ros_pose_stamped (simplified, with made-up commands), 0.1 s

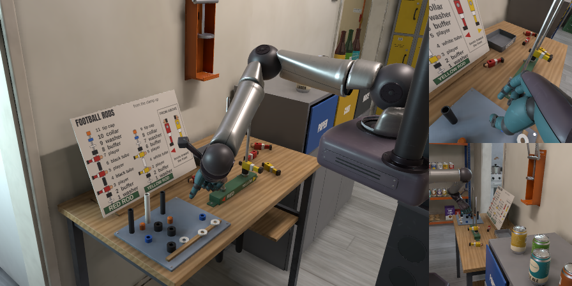R 419 320 82, 40 21 -89, 46 -89 0, 18, tips 15 24 124, 15 71 125, 6 43 74, -10 40 66, -22 39 60. Base. Camera -320 895 652, 69 -60 -41, -64 -77 4
pose: {position: {x: 0.4185, y: 0.3195, z: 0.0818}, orientation: {x: -0.944, y: -0.232, z: -0.227, w: 0.056}}
gripper: {position: 0.0183}
thumb: {thumb_x: 0.0149, thumb_y: 0.0237, thumb_z: 0.1242}
index: {index_x: 0.0154, index_y: 0.0705, index_z: 0.1255}
middle: {middle_x: 0.0065, middle_y: 0.0435, middle_z: 0.0741}
ring: {ring_x: -0.0097, ring_y: 0.0399, ring_z: 0.0664}
little: {little_x: -0.0215, little_y: 0.0388, little_z: 0.0599}
base: {forward: 0.0000, left: 0.0000, turn_left: 0.000}

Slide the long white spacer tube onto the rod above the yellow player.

pose: {position: {x: 0.4220, y: 0.3854, z: 0.0756}, orientation: {x: -0.951, y: -0.210, z: -0.223, w: 0.048}}
gripper: {position: 0.0185}
thumb: {thumb_x: 0.0149, thumb_y: 0.0238, thumb_z: 0.1242}
index: {index_x: 0.0156, index_y: 0.0708, index_z: 0.1253}
middle: {middle_x: 0.0063, middle_y: 0.0435, middle_z: 0.0739}
little: {little_x: -0.0214, little_y: 0.0387, little_z: 0.0600}
